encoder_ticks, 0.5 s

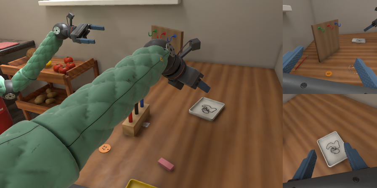R joints 67 65 -67 96 50 -50 -139, 940 -504 126, 78 -1 -63, -1 -100 0, 60. L joints 29 20 -16 114 59 -50 144, 838 84 207, 66 -74 -7, -72 -61 -33, 110. Torso joints 565. Camera 493 -884 417, 45 74 -49, 84 -54 -4
2810,2782,1285,3145,2612,1479,466,60,2382,2278,1868,3344,2714,1484,3684,110,565

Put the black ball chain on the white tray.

done
